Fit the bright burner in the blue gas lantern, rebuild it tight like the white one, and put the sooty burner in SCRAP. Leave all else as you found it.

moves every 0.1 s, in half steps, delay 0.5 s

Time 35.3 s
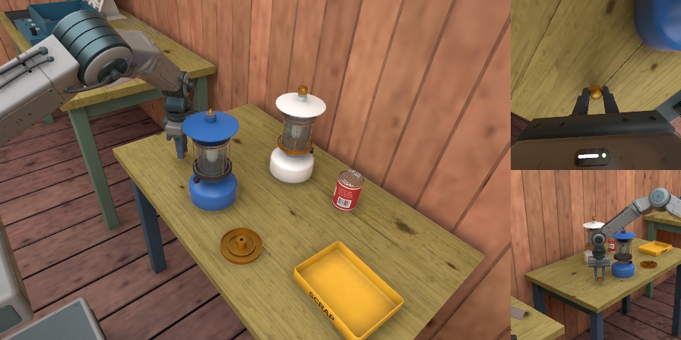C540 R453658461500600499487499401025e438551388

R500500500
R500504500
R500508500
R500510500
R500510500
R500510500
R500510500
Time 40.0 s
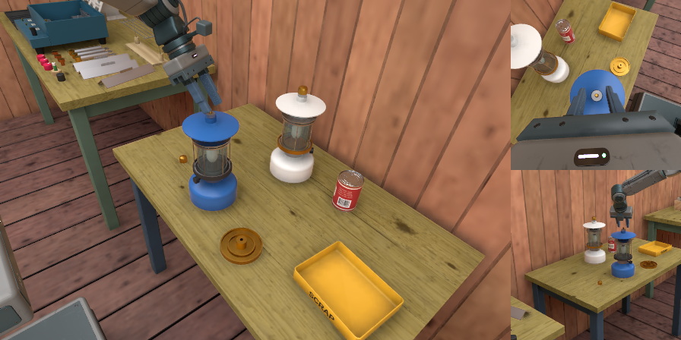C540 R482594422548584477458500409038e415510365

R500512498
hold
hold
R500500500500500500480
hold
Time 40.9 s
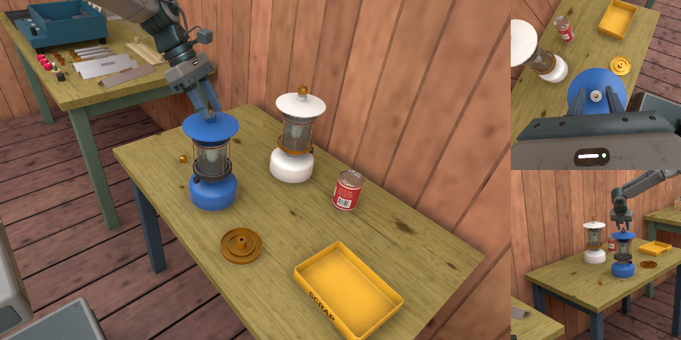C540 R482598422549584477458500409038e416511365

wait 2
R500488500
R500472500
R498454501
R489446501
R462454505500504500500
R432472509500506500500
R408498514500508500500
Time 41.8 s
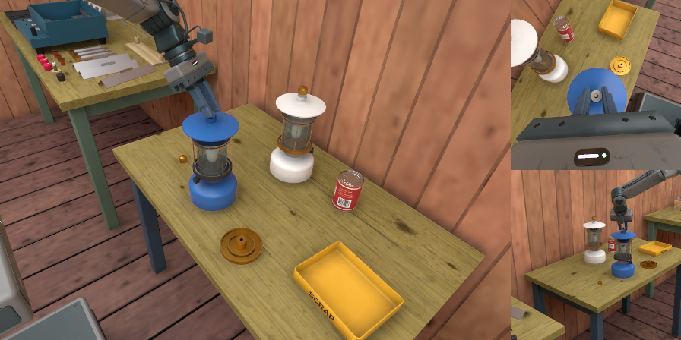C540 R482597422549584477458500409021e416511365

R400524512500508500500
R415556509500510500500
R438582507500510500500
R466602504500510502500
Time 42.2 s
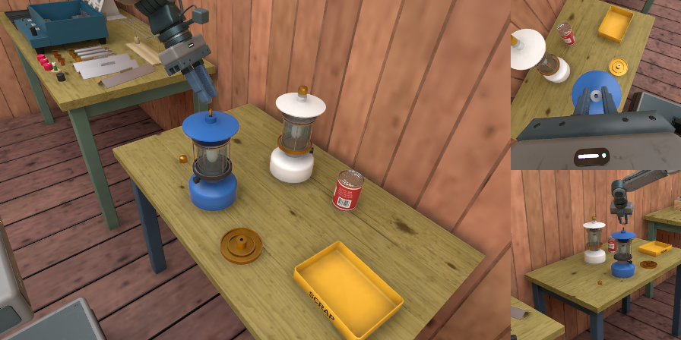C540 R479587422548584477457500410021e412508363

R483610502500508502500e535536542
R494614500e539542543
R496614499500504500500e536546546
R496612499
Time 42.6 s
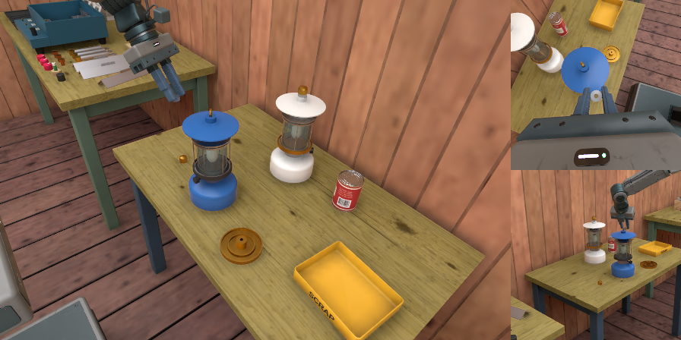C540 R462590425548584475453500412021e405505365

R498612500
R498612500
R498610500
R500604500
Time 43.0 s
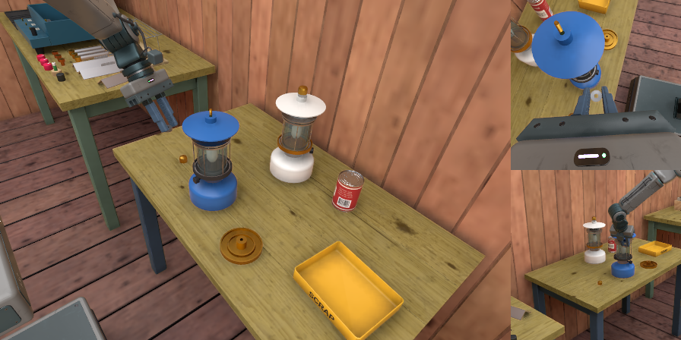C540 R455614426545584471447500415021e411513374

R500590500
R500566500
R500540500
R500518500
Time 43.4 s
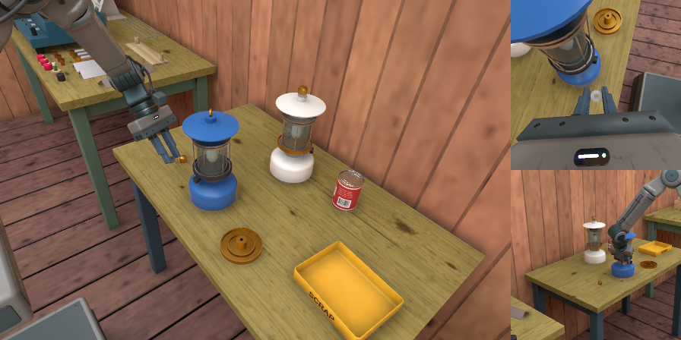C540 R455638425545584470446499416021e417524385

hold
hold
hold
hold
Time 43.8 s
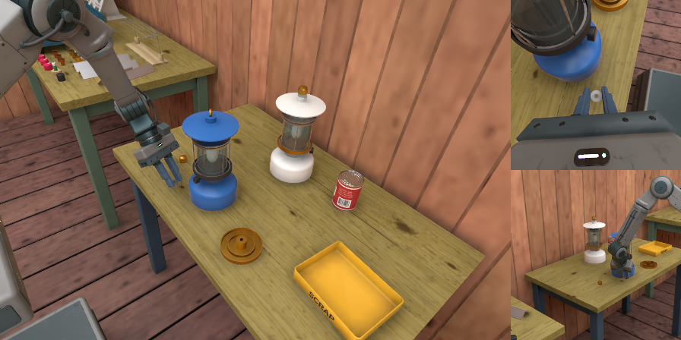C540 R455657426545584470446500416021e421536393

R500500500
R500504500
R500508500
R500510500
R500510500
R500510498
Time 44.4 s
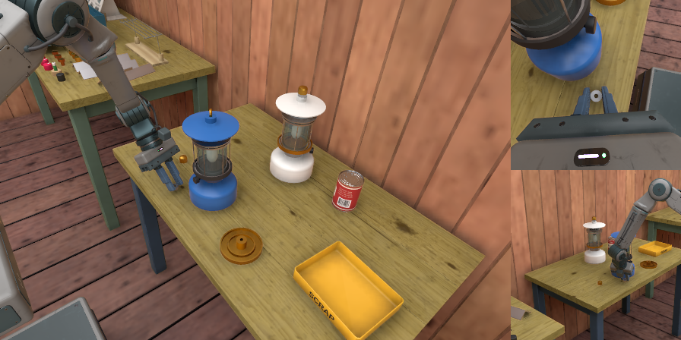C540 R455660426545584471446500416021e421537394

R500500500
hold
hold
hold
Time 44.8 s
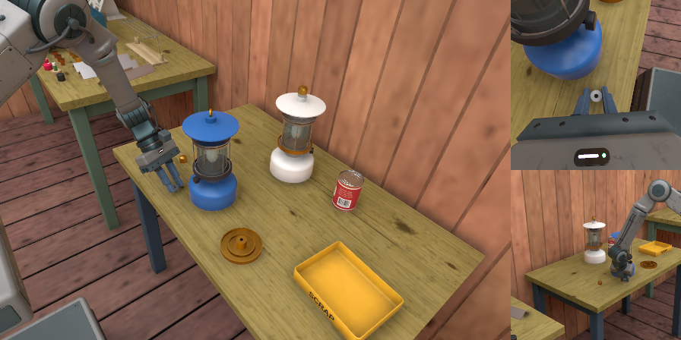C540 R455661426545584471446500416021e421538395

hold
hold
R500500498500500500516
hold
hold
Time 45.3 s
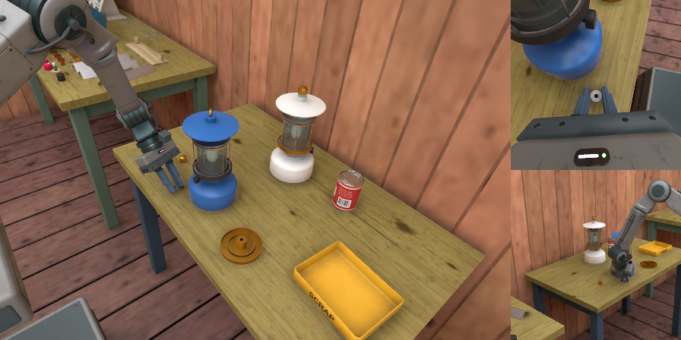C540 R455661426545584471446500416021e421539395

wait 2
R500492500
R500480500
R500456500
R500434500
R500412500
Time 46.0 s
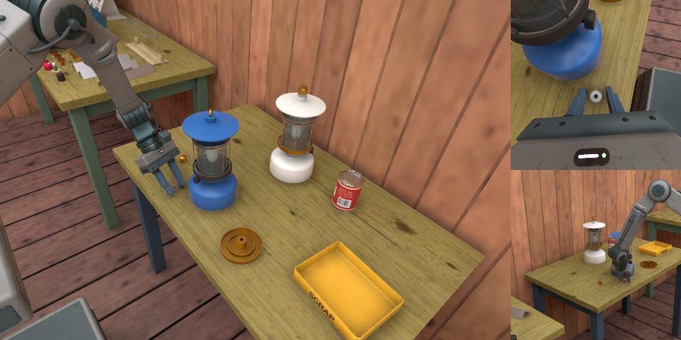C540 R455662425545584471446500416037e421539395

R500400500
R500394500
R500392500
R502392500500500500500
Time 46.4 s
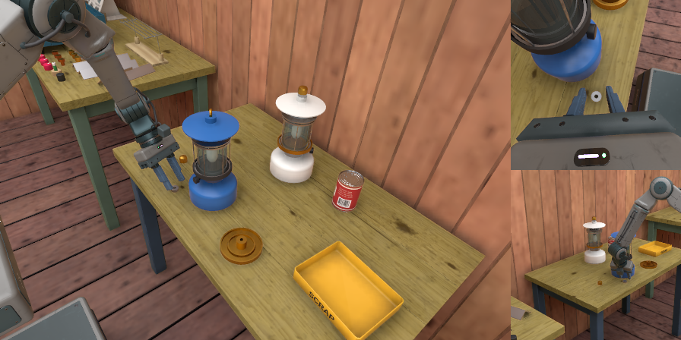C540 R455657425545584471446500416037e420535393

R504392501500498500505
R506392500500496500500
R506394500500494500500
R519402499500492500500
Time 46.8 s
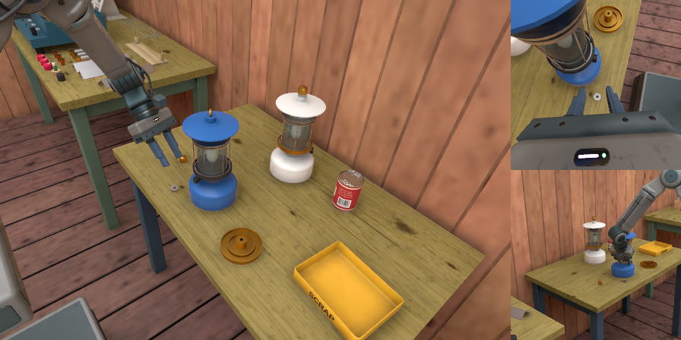C540 R454634425545584471446500416037e416523384

R539416500500490500500e497480464
R566440500500488500500
R589466498498488500500
R593488493498492500500
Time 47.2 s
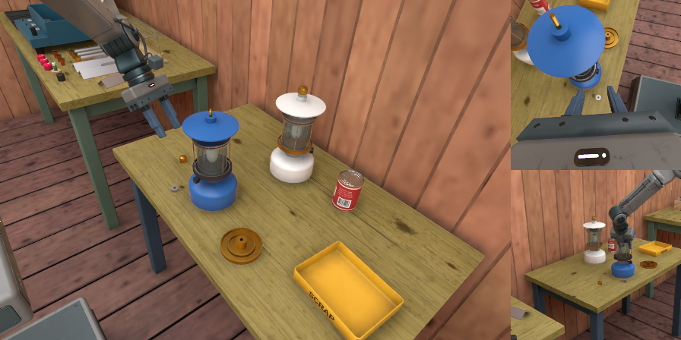C540 R455611425546584472448500415042e409512374

R584502484500496500500
R562506483
R538508487
R518504494
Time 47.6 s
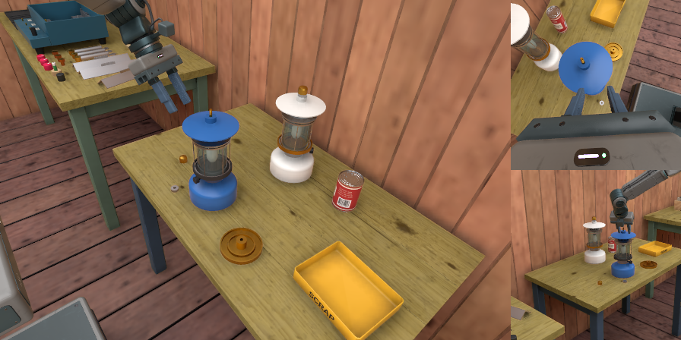C540 R465595425548585476455500411042e408507366

hold
hold
hold
hold
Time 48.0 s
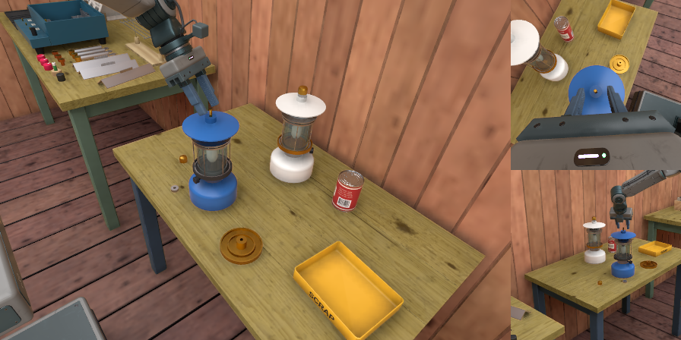C540 R480595423548585477457500410042e414510365

R500508500
R500516500
R500522500
R498524500
R498518500
hold
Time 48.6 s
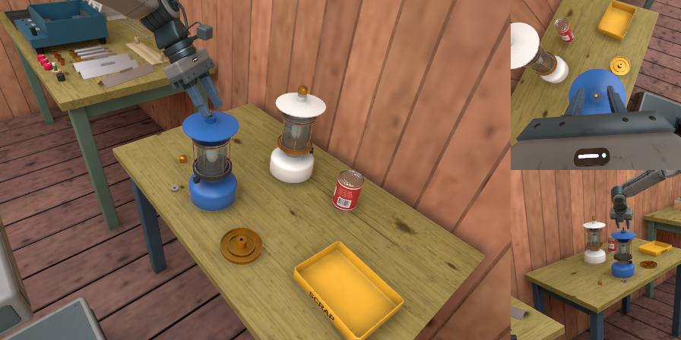C540 R482596422548584477457500410042e415510365

hold
R500500498500498500479
hold
R500498500500500500500
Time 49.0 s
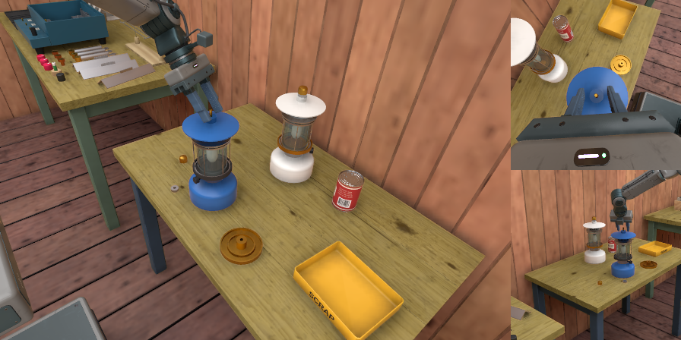C540 R482600422548584477457500410042e416512366

hold
R500500500
hold
hold
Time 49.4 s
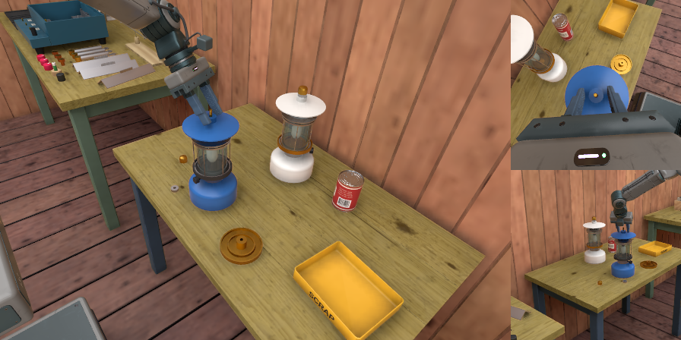C540 R482601422549584477458500409042e416512367

R500500500500500500494
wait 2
R500488500
R500472500
R500444500
R500422502
R500418508
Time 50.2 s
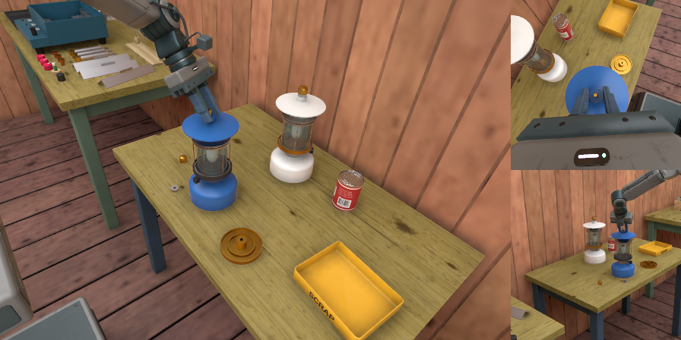C540 R482601422549584477458500409026e416512366

R501432519
R504462550498494500500
R503492579498486500500
R502530591500480500500
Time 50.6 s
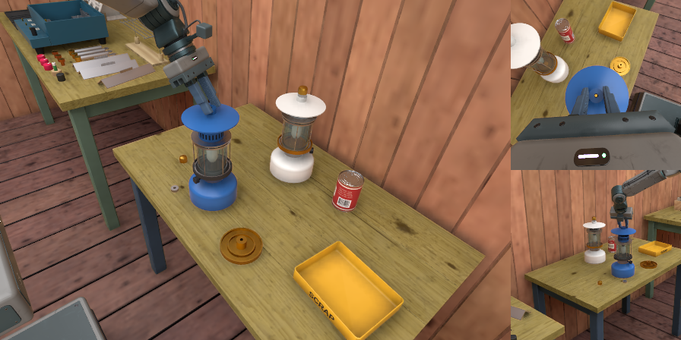C540 R482595422548584477458500409026e415510365

R500558591500480498500
R498578582500480498500
R497590576500480500500
R498592565502480500500
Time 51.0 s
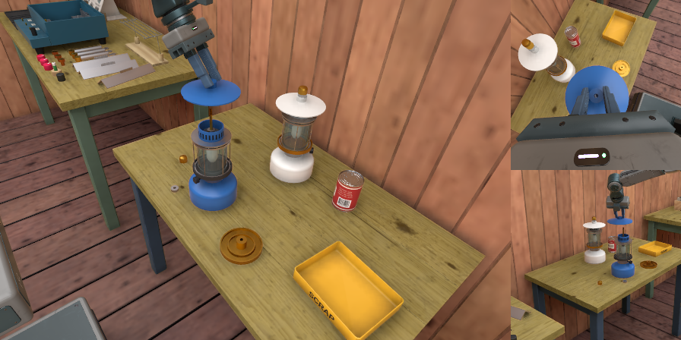C540 R482581429549584478461499408026e413509366

R496594563502480500500e525554541
R494594564500480500500
R494596564500480500500
R494594564500480498500
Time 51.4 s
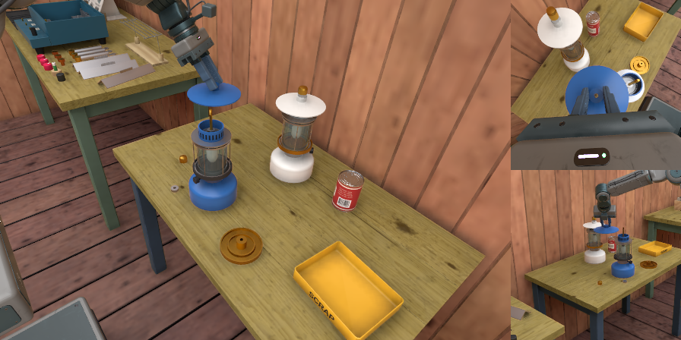C540 R482594448552584485474499403026e418519377

R494594563502482499500
R496594563502480500500
R495596559500480500500
R496600548500486500500
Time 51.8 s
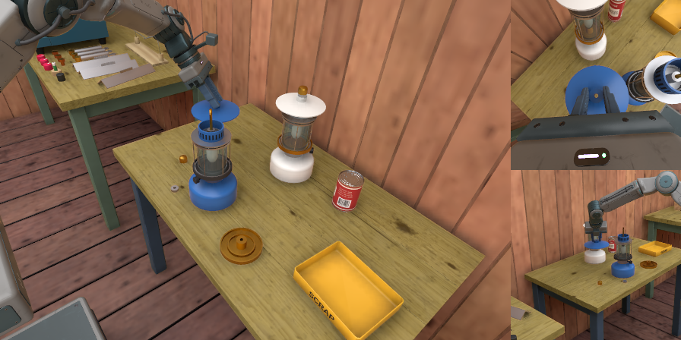C540 R481614462553585493488499401026e423531387

R497600536500490500500
R499586518
R499564504
R500542500
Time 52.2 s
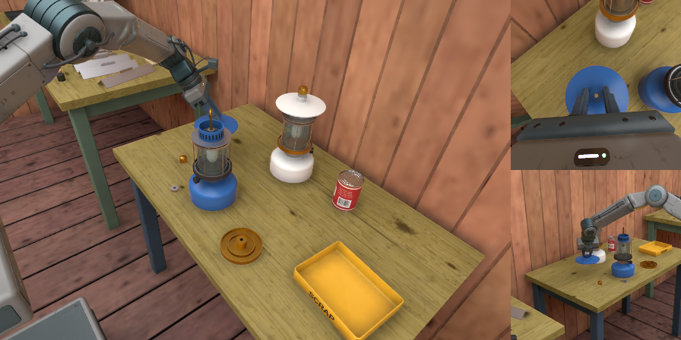C540 R480634475553585501502500400026e425545397

R500526500e504518501
R500510500e507510498
hold
hold
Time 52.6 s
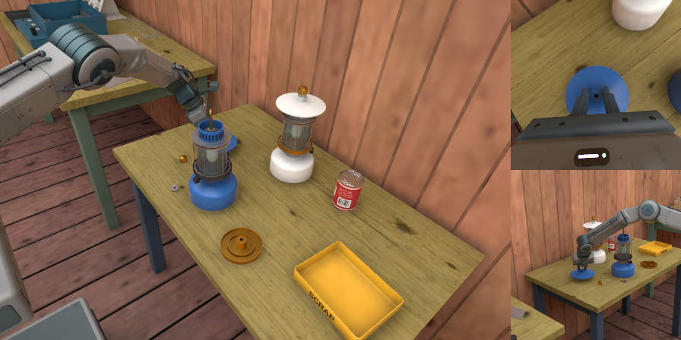C540 R480653481553585503508499400026e425561405

hold
R500504500500500500516
hold
R500502498
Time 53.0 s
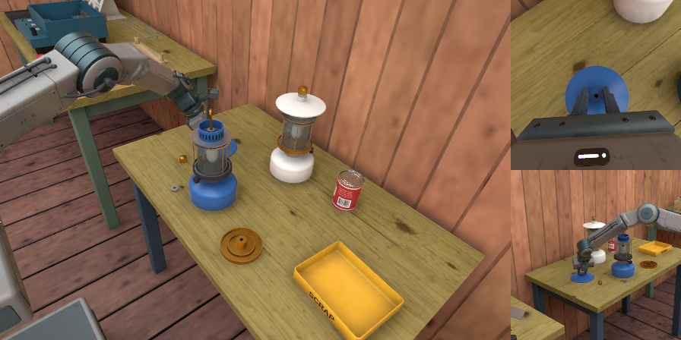C540 R480658481554584504508500400026e425566406

hold
R500496498
R500488500
R498474500
R497448495
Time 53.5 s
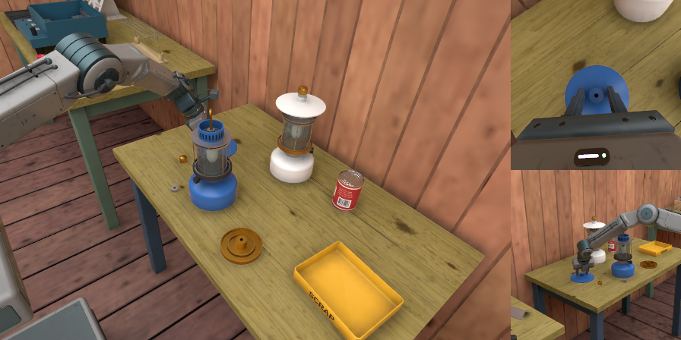C540 R480658481554584504508500400042e426566406

R498428485500502500500
R490414465500508500500
R483414446500516500537
R476420430500520500500
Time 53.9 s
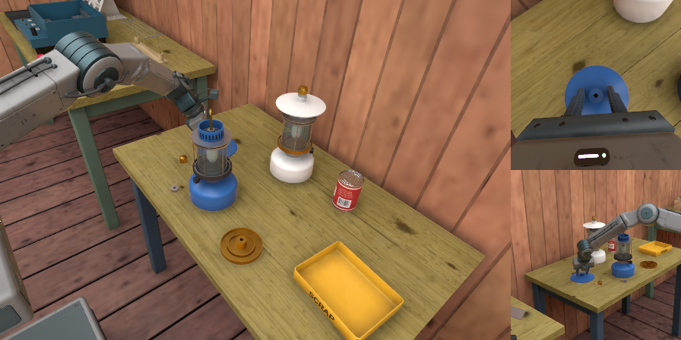C540 R480657481554584504508500400042e426565405

R475428419500522502500
R475432413500524502500
R472432415498524500500
R473434413498524500500
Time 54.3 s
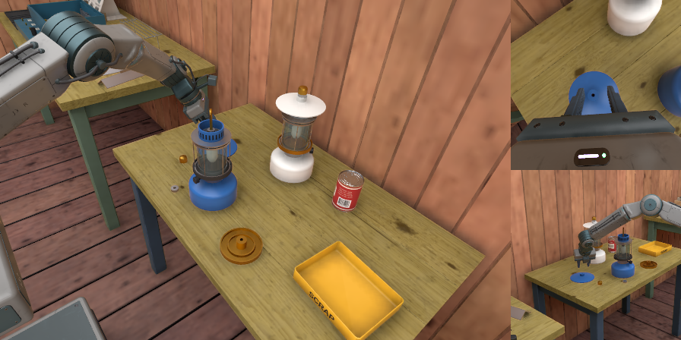C540 R479646479554584504507500400042e425553401

R476434414500524502500e480432441
R485432412500524502500e482438440
R495432412500526502500
R515436415500526500500
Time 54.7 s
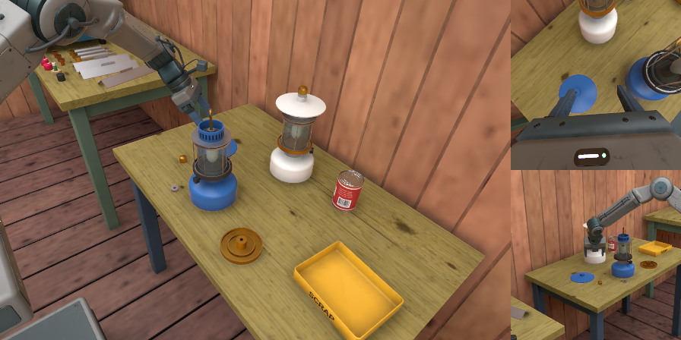C540 R474630464554584497493501400079e421534392

R535444418498522500500
R551462430498516501500
R557482446500510502500
R548498467
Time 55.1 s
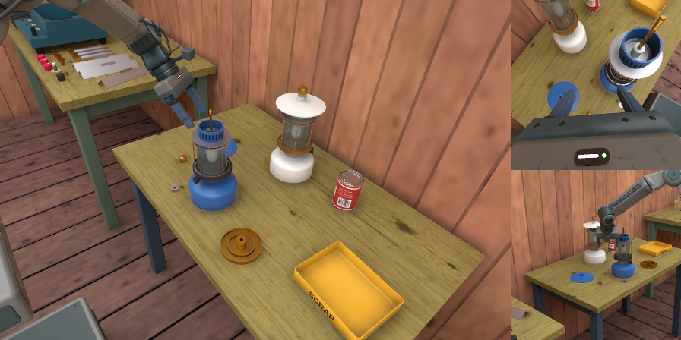C540 R469614444552584486474500403079e416519380

R532504481
hold
hold
R500500500
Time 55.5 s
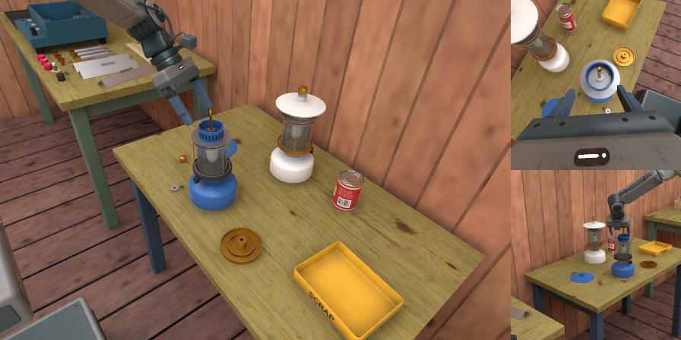C540 R475602427549584478460500408079e414512369

hold
hold
R500510500
R500522500
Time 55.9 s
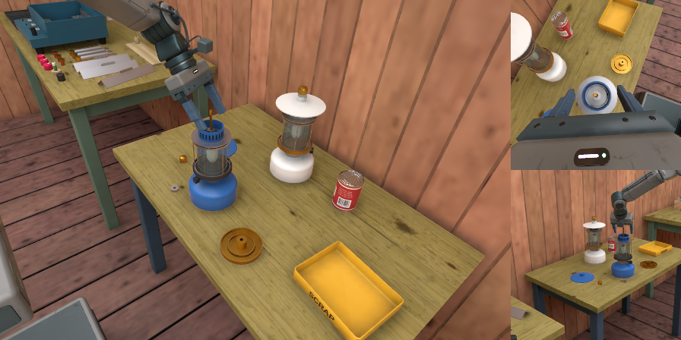C540 R482602422548585477458500409079e416512367

R500534500
R500538500
R500528500
R500512500
R500502500
hold
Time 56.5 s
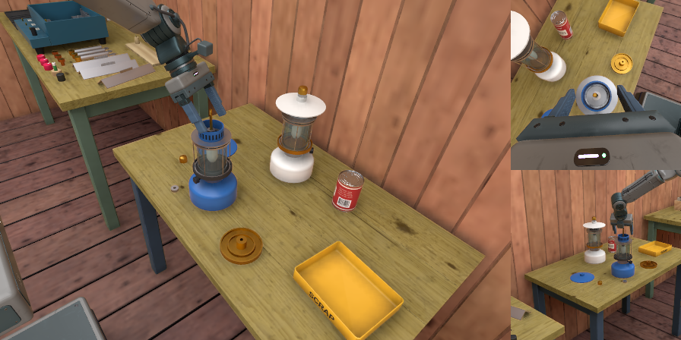C540 R482604422548585477458500409079e417513368

R500500500500500500478
hold
hold
hold
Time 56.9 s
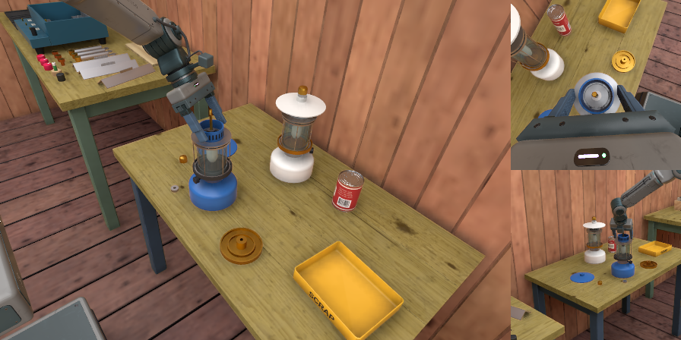C540 R482610422548585477458500409079e418514370

R500500500500500500495
hold
hold
R500488500
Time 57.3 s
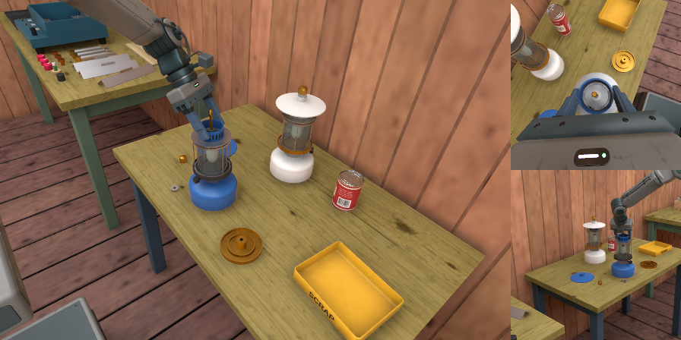C540 R482610422548585477458500409061e418514370

R500472500
R500444500
R500422500
R500410500
R495414503
R477434511500498500500
R456462520500496500500
R439500530498494500500
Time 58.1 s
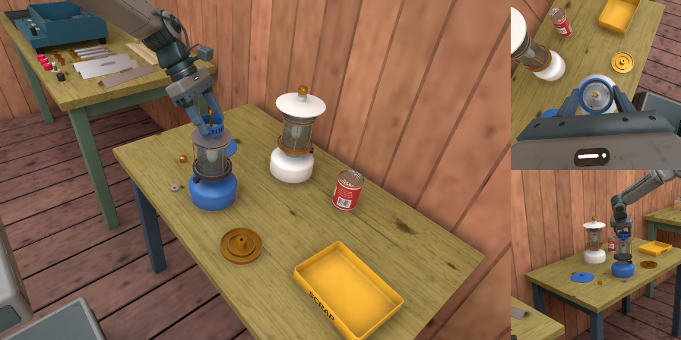C540 R482606422548585477458500409061e417513368

R430532534498492500500
R434564533500488500500e496506517
R444584527502486500500
R455598522500486500500
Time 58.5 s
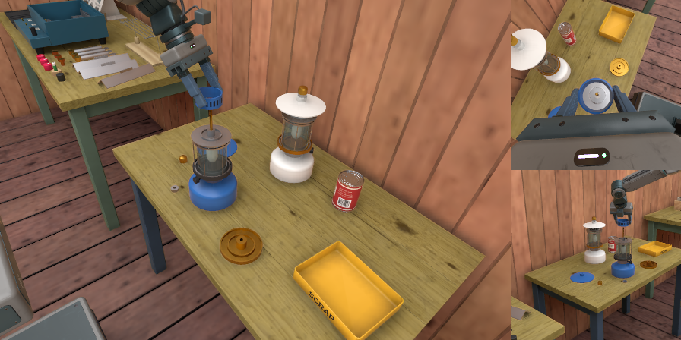C540 R480587423548585478459500409061e412508364

R458600520500488500500
R458600520500490500500
R460600519500490502500
R460602519500488502500
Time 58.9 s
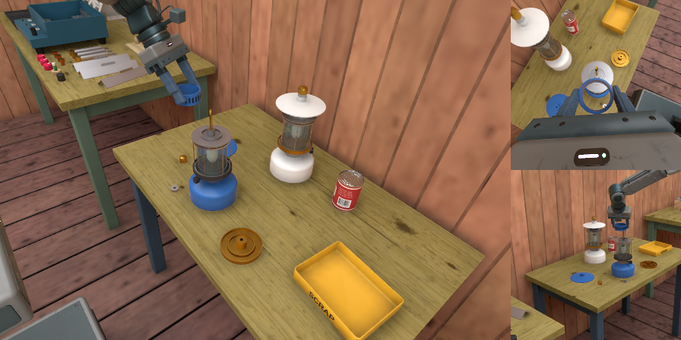C540 R467593430550584480464500407061e408507367

R460602519502488500500
R460600519502488500500
R460600519500488500500
R463598517500488500500e507556555
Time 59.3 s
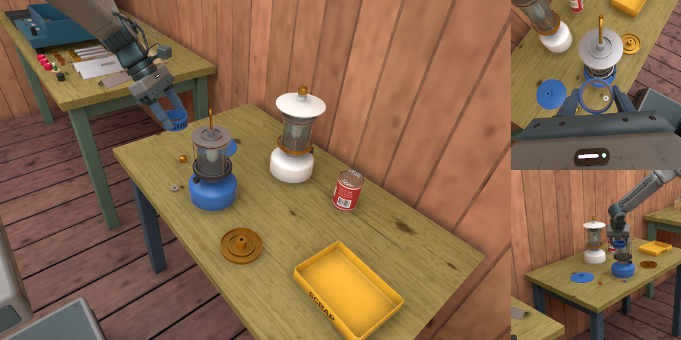C540 R457613434552584485473500404061e410512374

R467594516500490500500
R479580511500494500500
R488560505
R496538501
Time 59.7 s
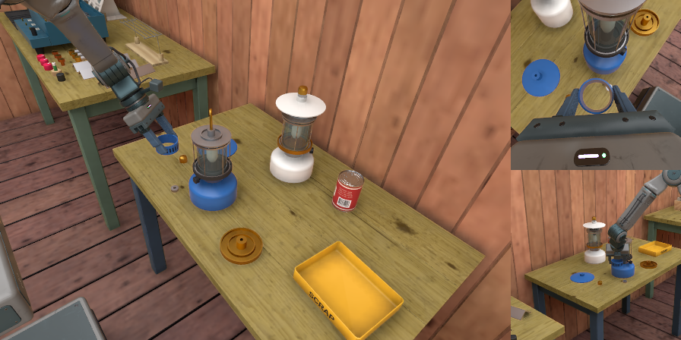C540 R449635438553584489481500402061e412521385

R498522500
R500510500
hold
hold
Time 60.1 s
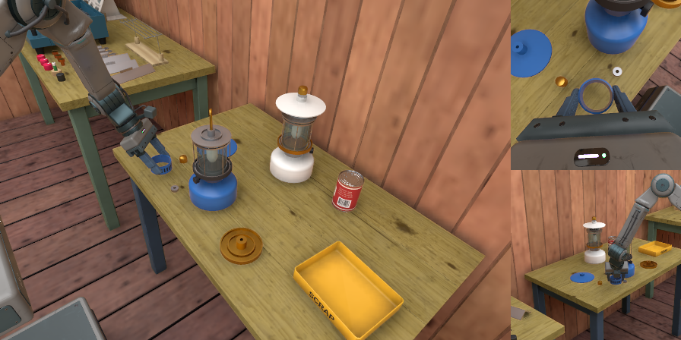C540 R443655442553584493487499401061e412533397

hold
R502502499500500500518
hold
hold
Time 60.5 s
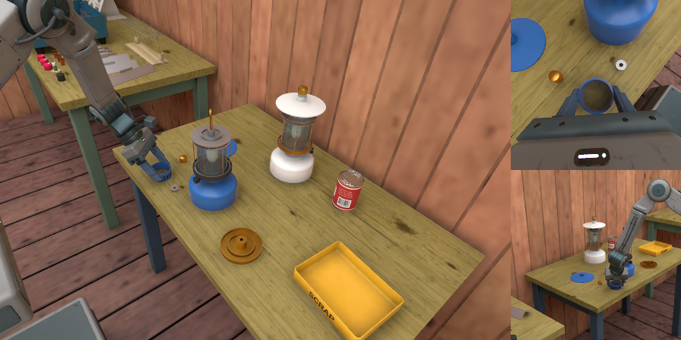C540 R442661442553584493488500401061e413536400

R500498500
R500496500
R500488500
R500474498
R507452496500502500500
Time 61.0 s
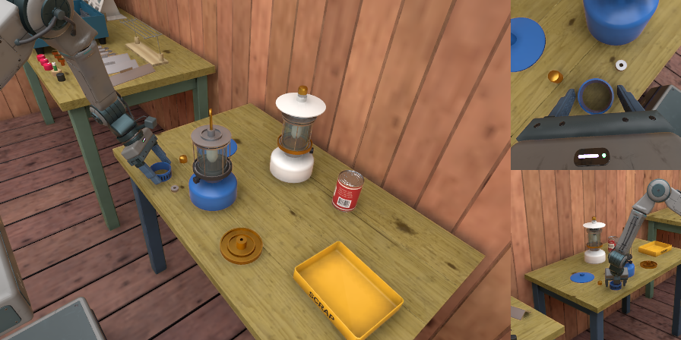C540 R442661442553584493488500401079e413537400

R517432492500504500460
R528414487500510500460
R535406482500514500466
R540404479500516500500
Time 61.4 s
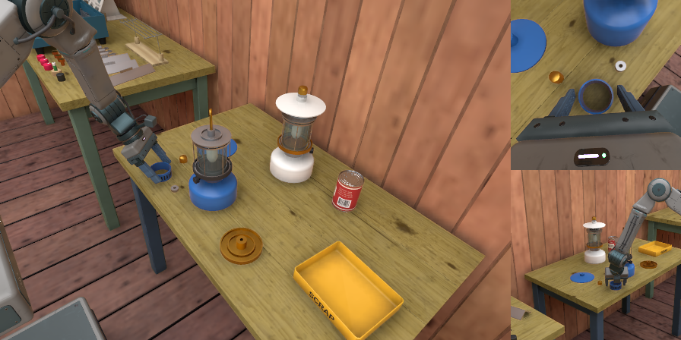C540 R442659442553584493488500401079e412536399

R543406478500516500500
R547406479500516500500e505462448
R550410475500516500500
R556414473500516500500
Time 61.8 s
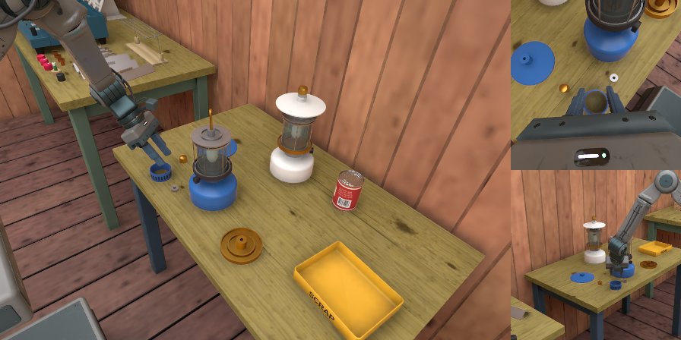C540 R446644440553584491483500401039e412527392

R561420470498516500500
R570428466498516500500
R575440463500514500500
R575462463500510500500
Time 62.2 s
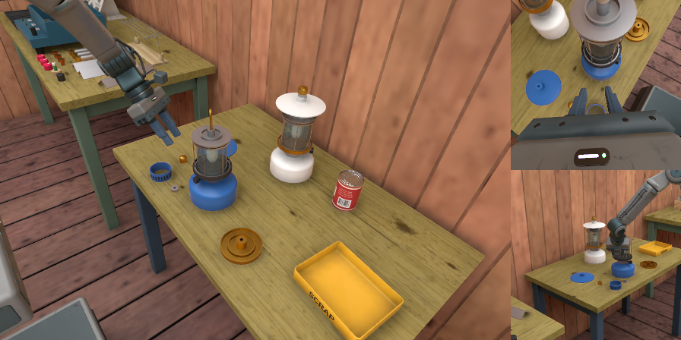C540 R456624435551584485472500404034e412517381

R568482468
R547498477
R526504486
R511504497
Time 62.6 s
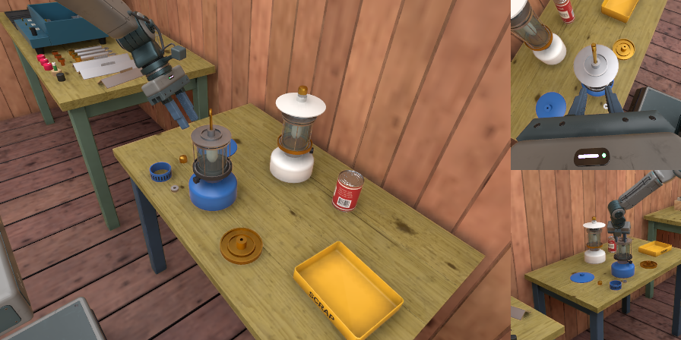C540 R469608428549584479461500408034e413512372

hold
hold
hold
hold
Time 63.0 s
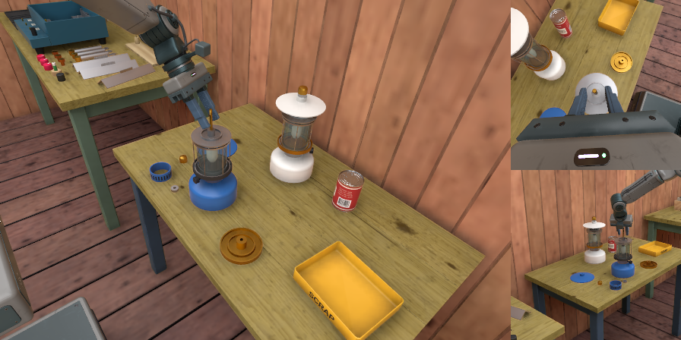C540 R481604422548585477458499409034e416512368

R500506500
R502514500
R502522500
R500524500
R500516500
hold
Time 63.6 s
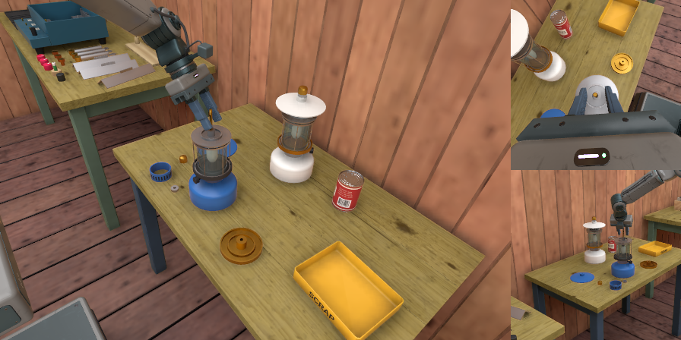C540 R482605422549584477458500409034e417513368

hold
R500500500500500500479
hold
hold
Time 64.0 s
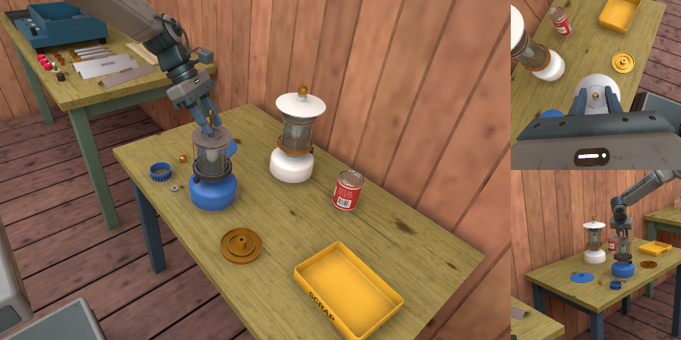C540 R482609422549584477458500409034e418514369

hold
hold
hold
R500488500
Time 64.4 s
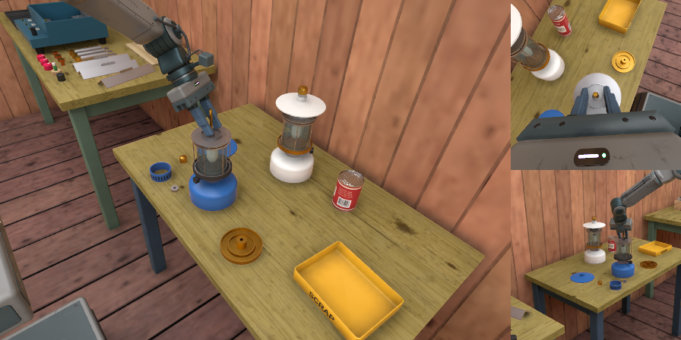C540 R483610422549584477458500409018e418515370

R500474500
R500448500
R500424500
R500406500
R500402502
R492418508
R481440518500498500500
